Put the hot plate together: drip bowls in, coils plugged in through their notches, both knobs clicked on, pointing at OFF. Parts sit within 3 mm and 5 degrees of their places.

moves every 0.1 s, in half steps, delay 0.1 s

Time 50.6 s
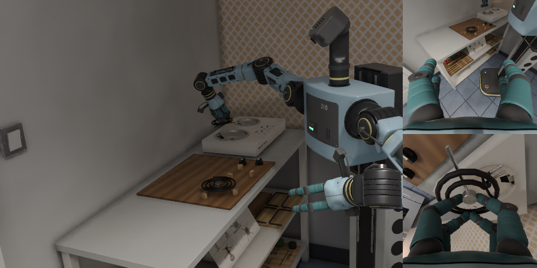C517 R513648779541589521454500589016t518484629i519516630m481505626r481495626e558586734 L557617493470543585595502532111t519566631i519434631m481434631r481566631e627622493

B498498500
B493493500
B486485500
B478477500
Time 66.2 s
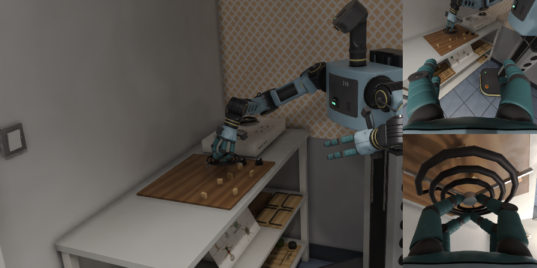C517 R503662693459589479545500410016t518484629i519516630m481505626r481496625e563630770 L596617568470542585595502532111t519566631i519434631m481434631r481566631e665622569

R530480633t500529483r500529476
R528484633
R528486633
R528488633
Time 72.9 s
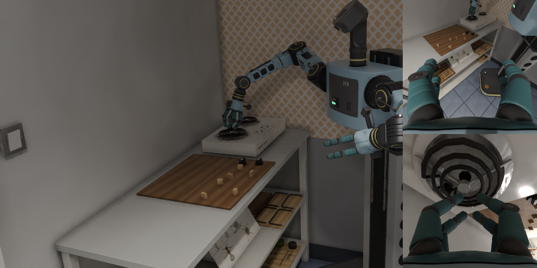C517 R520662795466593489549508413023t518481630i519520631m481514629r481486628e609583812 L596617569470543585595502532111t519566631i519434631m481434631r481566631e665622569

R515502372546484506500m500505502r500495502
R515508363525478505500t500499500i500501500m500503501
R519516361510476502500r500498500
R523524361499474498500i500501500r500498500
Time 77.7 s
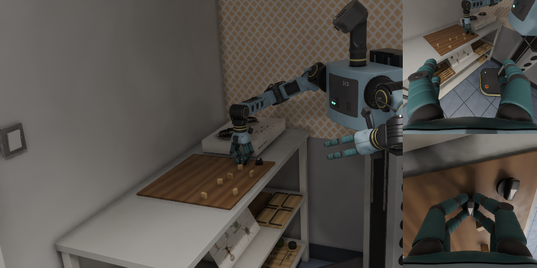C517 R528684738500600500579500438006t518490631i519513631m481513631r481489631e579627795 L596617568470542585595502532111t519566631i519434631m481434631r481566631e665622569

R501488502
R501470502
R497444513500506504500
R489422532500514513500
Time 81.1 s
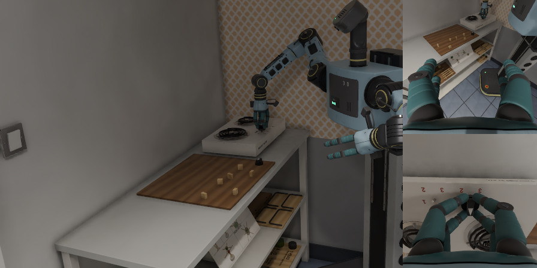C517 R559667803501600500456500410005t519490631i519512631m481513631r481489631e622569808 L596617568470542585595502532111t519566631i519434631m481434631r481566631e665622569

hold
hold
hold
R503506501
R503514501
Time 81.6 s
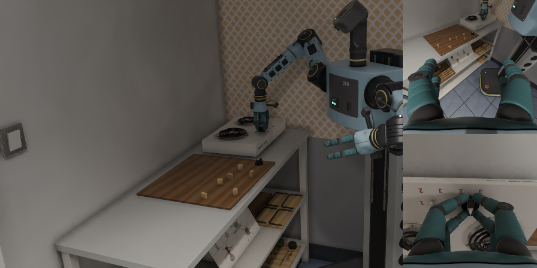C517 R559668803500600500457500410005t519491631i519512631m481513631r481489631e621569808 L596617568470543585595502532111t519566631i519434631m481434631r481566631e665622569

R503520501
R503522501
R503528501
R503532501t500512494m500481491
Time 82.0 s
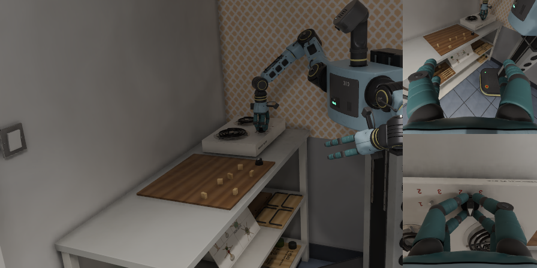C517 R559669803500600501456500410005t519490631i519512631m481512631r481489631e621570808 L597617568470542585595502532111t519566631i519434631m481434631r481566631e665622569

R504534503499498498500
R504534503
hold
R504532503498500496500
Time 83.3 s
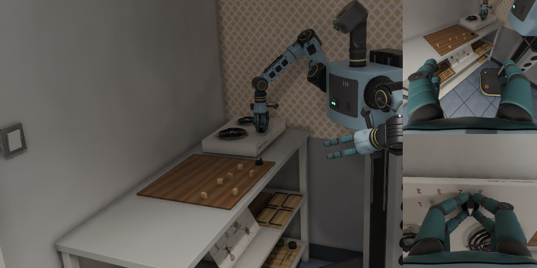C517 R559669803500600500457500410005t519491630i519512631m481513631r481489630e621570808 L596617568470543585595502532111t519566631i519434631m481434631r481566631e665622569

Rt500503499i500495498m500495498r500505498
Rt500499500i500501500m500501500r500499500
R503494501t500497500i500503500m500503500r500497500
R503480501t500495500i500504500m500505500r500495500
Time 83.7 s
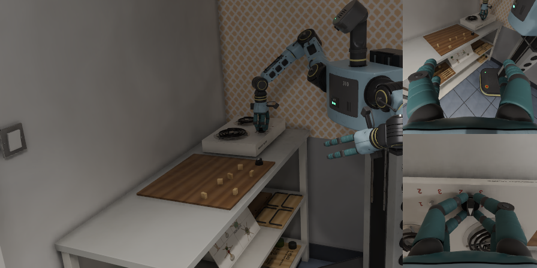C517 R559669803500600500457500410007t519490631i519514631m481514631r481488631e621570808 L596617568470543585595502532111t519566631i519434631m481434631r481566631e665622569

R497466499501498502500t500491500i500506500m500507500r500493500
R472458489506490508500m500504500r500495500
R445462478513480518500t499496500i500503500
R418474465523470529500
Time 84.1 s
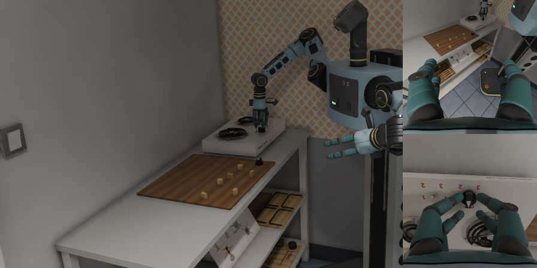C517 R556663802497600502460501408022t519481631i519520631m481520631r481481631e623568808 L596617568470542585595502532111t519566631i519434631m481434631r481566631e665622569

R402486450528460538500
R395496436529452541500t500499500
R396502420526444539500
R407508403520438528500
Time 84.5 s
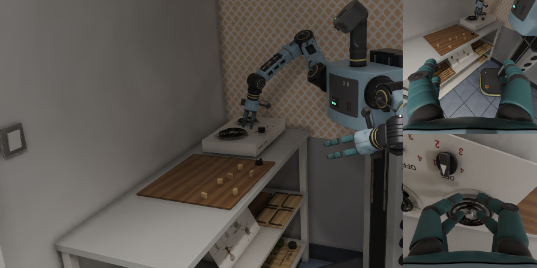C517 R539661794475596515481511402024t518480631i519520631m481520631r481481631e617570808 L596617568470543585595502532111t519566631i519434631m481434631r481566631e665622569

R425514388516432514500
R455520373513430505500
R485524365510430497500
R517524362506432490500
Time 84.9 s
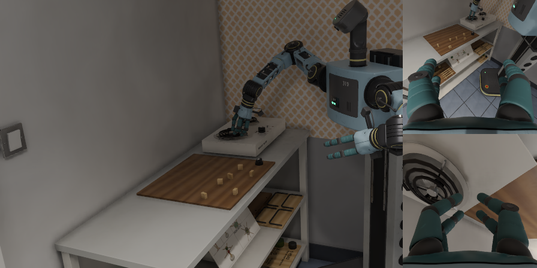C517 R527664774463592512520520404024t519480631i519520631m481520631r481481631e604582811 L596617568470543585595502532111t519566631i519434631m481434631r481566631e665622569

R540524364504438480500
R559526371500444469500
R569528379499450458500
R572530393501456453500e436622456
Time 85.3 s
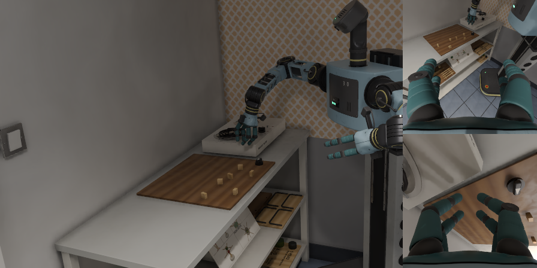C517 R534668750473596502555517418024t519480631i519520631m481520631r481481631e595599810 L596617568470543585595502532111t519566631i519434631m481434631r481566631e665622569

R569528410502462454500e441606449
R554524433501472466500
R539520456501482479500
R524516477
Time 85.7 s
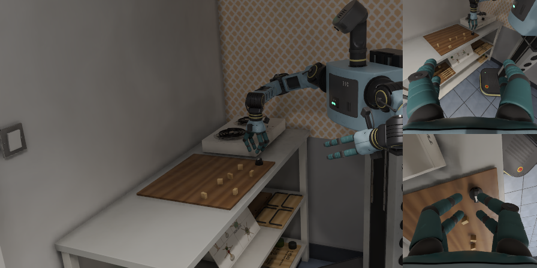C517 R545673735497600500573502432024t519480631i519520631m481520631r481481631e585617803 L596617568470543585595502532111t519566631i519434631m481434631r481566631e665622569

R513514489500496496500
hold
hold
hold
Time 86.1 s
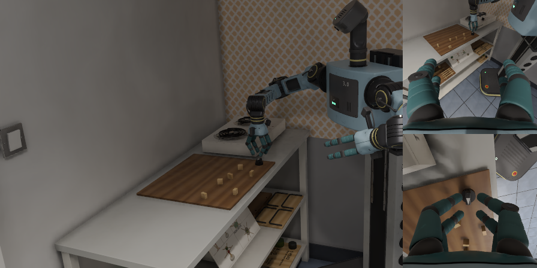C517 R547675733500600500575500434024t519480631i519520631m481520631r481481631e583621800 L596617568470542585595502532111t519566631i519434631m481434631r481566631e665622569

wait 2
R498514505t500499500i500501499m500501500r500498500
R496528506500502500500
R496540506i500501500
R498542505
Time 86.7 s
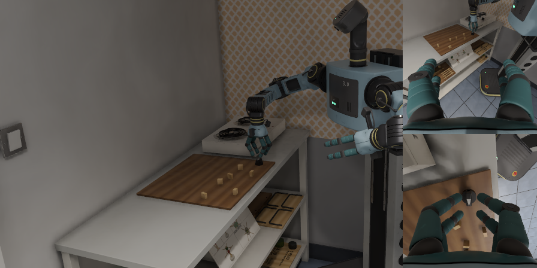C517 R547677733500600500575500434025t519479631i519521631m481520631r481479631e583622800 L596617568470542585595502532111t519566631i519434631m481434631r481566631e665622569

R502534504
R501524502
hold
hold
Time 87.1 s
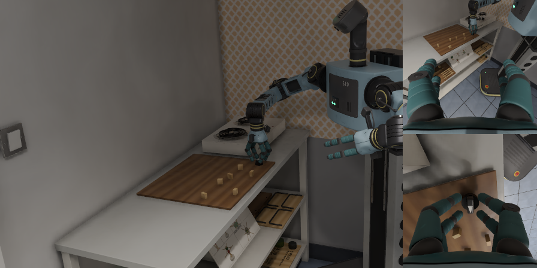C517 R546683734500600500575500433026t519479631i519521631m481521631r481479631e584623800 L596617568470542585595502532111t519566631i519434631m481434631r481566631e665622569

hold
hold
Rt500504500i500495500m500495500r500504500
hold
Rt500504500i500495500m500495500r500504500
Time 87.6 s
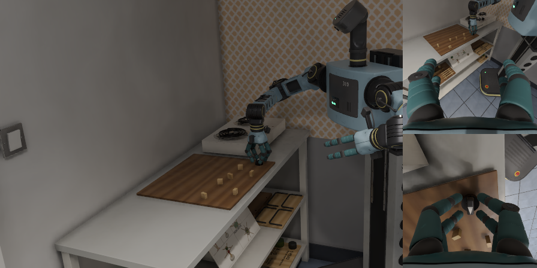C517 R546684734500600500575500433022t519481631i519519631m481519631r481480631e584624800 L596617568470542585595502532111t519566631i519434631m481434631r481566631e665622569

Rt500504500i500495500m500495500r500504500
Rt500504500i500495500m500495500r500504500
Rt500504500i500495500m500495500r500504500
Rt500504500i500495500m500495500r500504500
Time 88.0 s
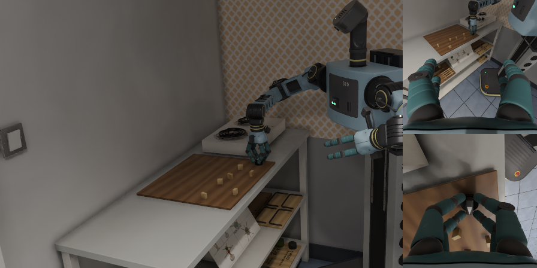C517 R546684734500600500575500433012t519486631i519514631m481513631r481485631e584624800 L596617568470542585595502532111t519566631i519434631m481434631r481566631e665622569

Rt500499500i500499500m500499500r500501500
Rt500504498i500492496m500492496r500508497
Rt500509496i500485493m500485493r500515494
Rt500512495i500481491m500481491r500519491
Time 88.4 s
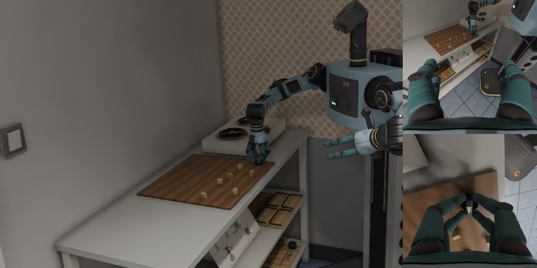C517 R546684734500600500575500433009t519486631i519511631m481511631r481486631e584624800 L596617568470542585595502532111t519566631i519434631m481434631r481566631e665622569

Rm500483491
hold
Ri500483492
R503490501
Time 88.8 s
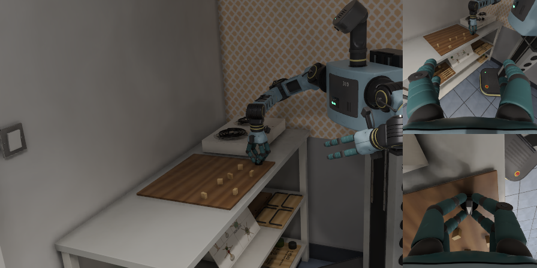C517 R546684734500600500575500433007t519487630i519511631m481510630r481487631e584624800 L596617568470542585595502532111t519566631i519434631m481434631r481566631e665622569

R502472504
R493448517500504504500
R480428541499510512500
R466420570499520521500
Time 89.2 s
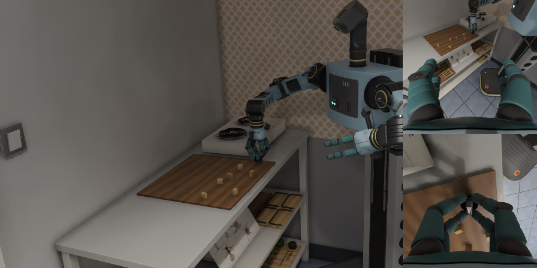C517 R545679735499600500574501432007t519487630i519511631m481510630r481487631e584622801 L596617568470542585595502532111t519566631i519434631m481434631r481566631e665622569

R453426599500528531500
R448438620502534539500
R448450630503538543500
R453456635504542540500
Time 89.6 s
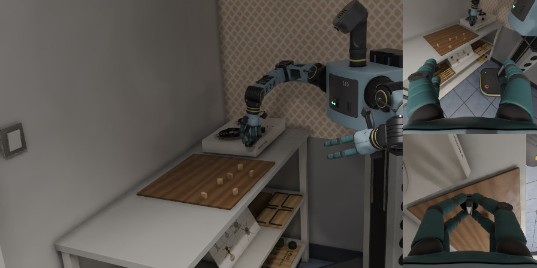C517 R538668749483599501563511423007t519487630i519511631m481510630r481487631e593603809 L596617568470542585595502532111t519566631i519434631m481434631r481566631e665622569

R462464639505546533500
R473468645503550525500
R489474648501554515500
R509478649498558510500e562442490
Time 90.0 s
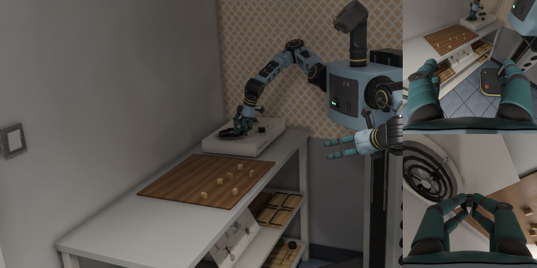C517 R530661776464592512532524409007t519487630i519511631m481510630r481487631e605580811 L596617568470542585595502532111t519566631i519434631m481434631r481566631e665622569

R532482647495560507500
R557486637493562504500
R582492625489564496500
R601498609482562486500
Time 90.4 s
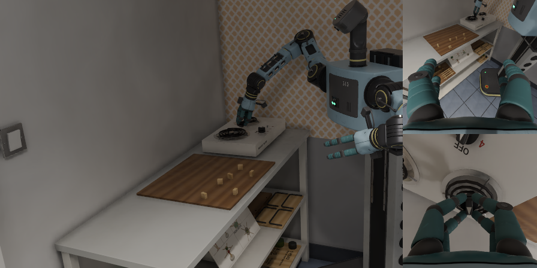C517 R536658801467592521497521402007t519487630i519511631m481510630r481487631e617570808 L596617568470542585595502532111t519566631i519434631m481434631r481566631e665622569

R614504591474558475500
R615508575466550468500
R611514557463542465500
R593518539465532470500
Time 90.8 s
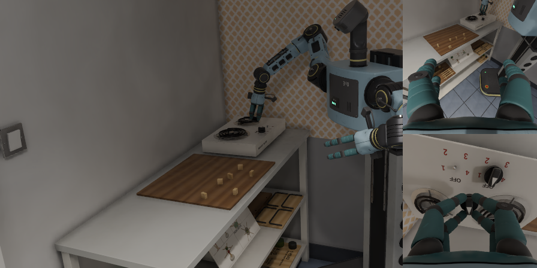C517 R555659817486598514466509406007t519487630i519511631m481510630r481487631e627564805 L596617568470542585595502532111t519566631i519434631m481434631r481566631e665622569

R570518524473522478500
R546518511484514486500
R525514505
R513510503
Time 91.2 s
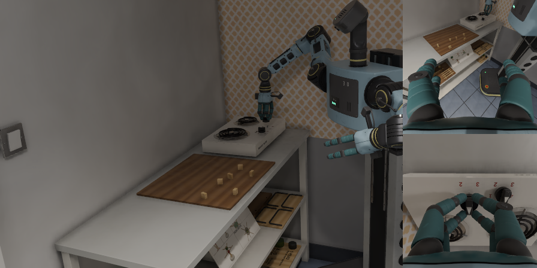C517 R567662821498600501455500411007t519487630i519511631m481510630r481487631e631566805 L596617568470543585595502532111t519566631i519434631m481434631r481566631e665622569

hold
hold
hold
hold
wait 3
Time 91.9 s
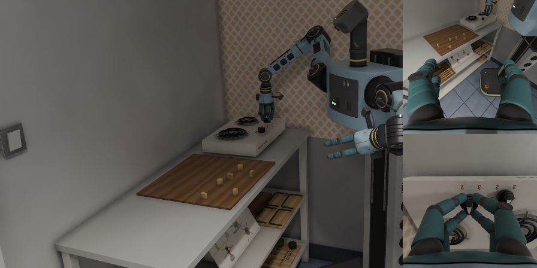C517 R568663821500600500454500411007t519487630i519511631m481510630r481487631e631566805 L596617568470543585595502532111t519566631i519434631m481434631r481566631e665622569

R501500497
hold
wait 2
R500512500
R498522496500498500500
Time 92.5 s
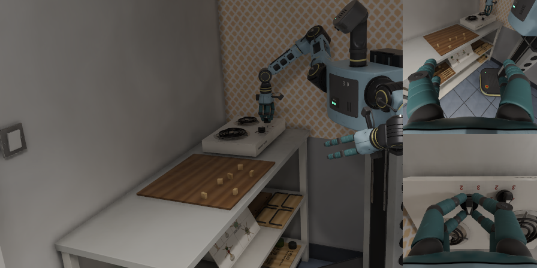C517 R568663820500600500454500411007t519487630i519511631m481510630r481487631e631566805 L596617568470543585595502532111t519566631i519434631m481434631r481566631e665622569

R498530496m500484493r500519491
R499528498500498500500
R502518499
hold
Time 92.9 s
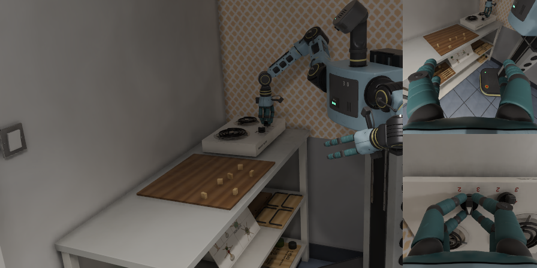C517 R567667820500600500455500411007t519488630i519511631m481510631r481487630e628568807 L596617568470543585595502532111t519566631i519434631m481434631r481566631e665622569

hold
hold
hold
R502500499
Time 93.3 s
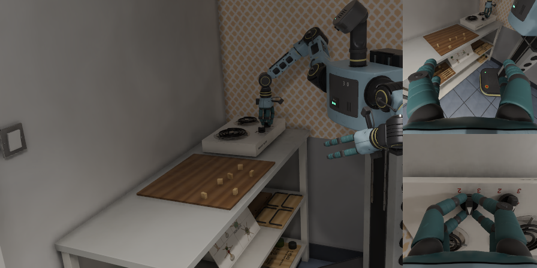C517 R568668820500600500455500411007t519488630i519511631m481511631r481487630e628568807 L596617569470543585595502532111t519566631i519434631m481434631r481566631e665622569

R500504500
R500510500
R500518500
R502522499
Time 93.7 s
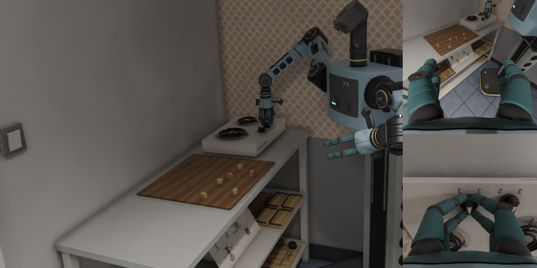C517 R568669820500600500455500411007t519488630i519511631m481510631r481487630e628568807 L596617568470543585595502532111t519566631i519434631m481434631r481566631e665622569

R502526499
R500532500i500483491m500482491r500517492
R500534500
R500536500
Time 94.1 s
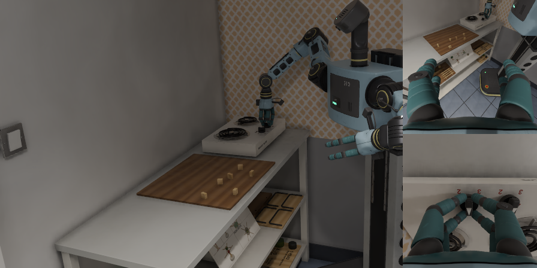C517 R568669820499600501455501411006t519487630i519510630m481509630r481487630e627569807 L597617568470542585595502532111t519566631i519434631m481434631r481566631e665622569

R500536500
hold
R500528500
R501518502
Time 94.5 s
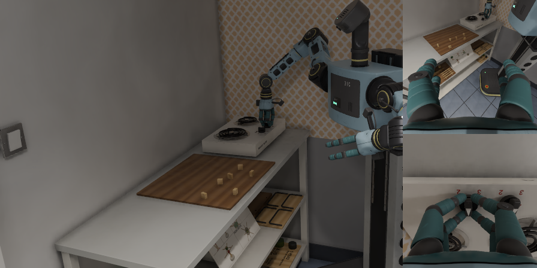C517 R568670820499600502455501411006t519487630i519509629m481509629r481486629e627569808 L597617568470542585595502532111t519566631i519434631m481434631r481566631e665622569

R501510502
R500500500
R500496500
R500494500
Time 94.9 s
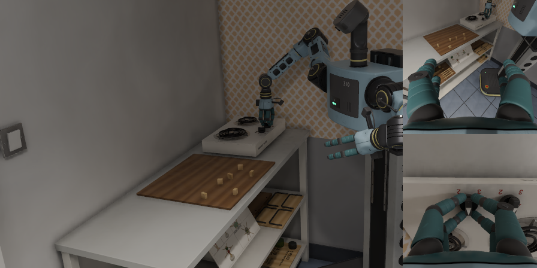C517 R567669820500600501455501411007t519487630i519510629m481509630r481486630e627569807 L596617568470542585595502532111t519566631i519434631m481434631r481566631e665622569

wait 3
Rt500506498i500491497m500491497r500509497
R502498499t500500499i500500499m500500499r500500499
Rt500498500i500502500m500502500r500498500
R502496499t500496500i500504500m500504500r500496500
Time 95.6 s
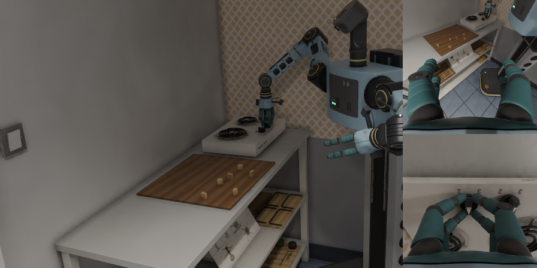C517 R567669820500600500455500411009t519486630i519511630m481510630r481485630e628568807 L596617568470543585595502532111t519566631i519434631m481434631r481566631e665622569

R502478499t500490500i500512500m500513500r500490500
R500458500t500477500i500524501m500525500r500477500
R495438494501500502500t500481501i500522501m500523501r500481501
R486428485503500505500
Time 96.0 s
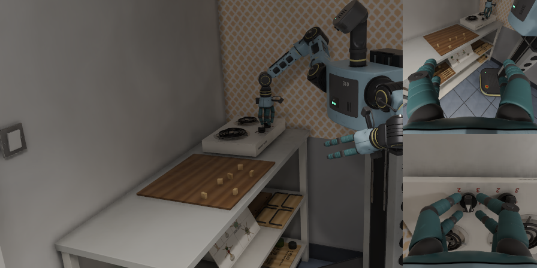C517 R567667820500600500455500411024t519478631i519519630m481518631r481479630e629567806 L596617568470543585595502532111t519566631i519434631m481434631r481566631e665622569

R465424461508500512500m500507500
R445424438514500520500i500503500
R433428424518500522500e505484488
R430432421519500524500e503500501
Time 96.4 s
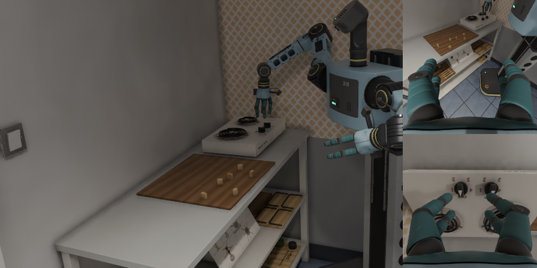C517 R563655816495600504455501411058t519462631i519537631m481537631r481463631e633563803 L596617568470543585595502532111t519566631i519434631m481434631r481566631e665622569

R440446434515500522500i500501500e499516512
R456460452511500517500e497524517
R474476475
hold
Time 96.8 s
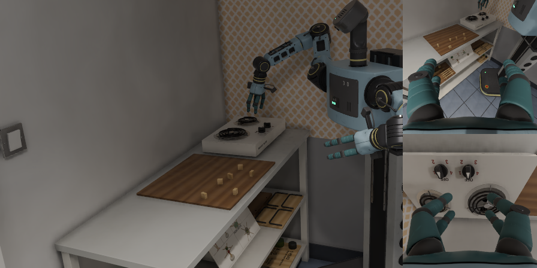C517 R551643802482597515454505411059t519462631i519538631m481538631r481462631e633564804 L596617568470542585595502532111t519566631i519434631m481434631r481566631e665622569

hold
hold
hold
hold
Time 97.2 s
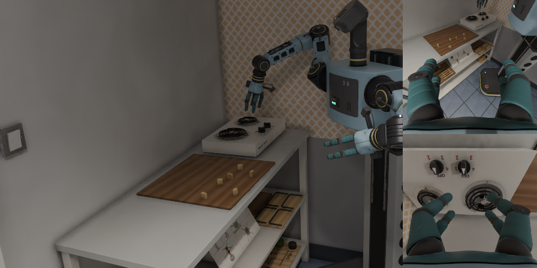C517 R549641801480597516454505411059t519462631i519538631m481538631r481462631e632565805 L596617568470542585595502532111t519566631i519434631m481434631r481566631e665622569

hold
hold
hold
hold
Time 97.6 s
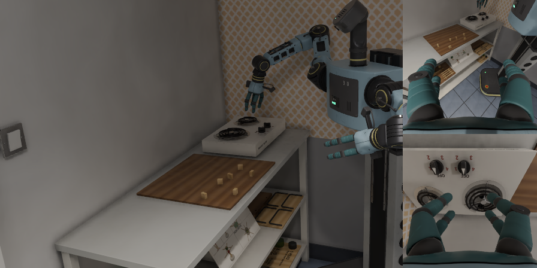C517 R549641801480597516454505411059t519462631i519538631m481538631r481462631e632565805 L596617568470542585595502532111t519566631i519434631m481434631r481566631e665622569

hold
hold
hold
hold
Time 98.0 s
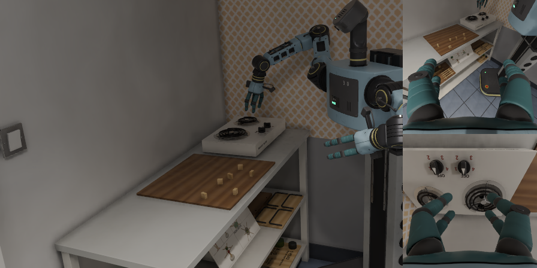C517 R549641801480597516454505411059t519462631i519538631m481538631r481462631e632565805 L596617568470542585595502532111t519566631i519434631m481434631r481566631e665622569

done
